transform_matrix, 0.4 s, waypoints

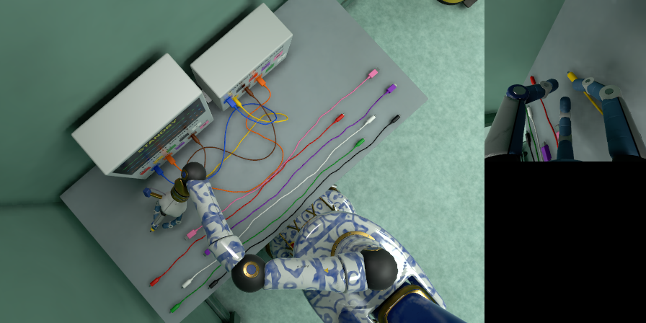R 555 408 48, -11 80 -58, 8 -58 -81, 26, tips 0 -21 146, 18 11 147, -18 11 146. Base. Camera 454 126 1274, 6 -5 -100, -66 -75 0
matrix: 0.991 0.079 -0.112 0.555 0.137 -0.579 0.804 0.408 -0.001 -0.811 -0.585 0.048; gripper: 0.026; thumb: 0.000 -0.021 0.146; index: 0.018 0.011 0.147; middle: -0.018 0.011 0.146
base: 0.000 0.000 0.000

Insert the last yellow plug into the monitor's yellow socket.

matrix: 0.993 0.067 -0.093 0.560 0.114 -0.582 0.805 0.427 0.000 -0.811 -0.585 0.022; gripper: 0.025; thumb: 0.000 -0.019 0.146; index: 0.017 0.010 0.147; middle: -0.017 0.010 0.146
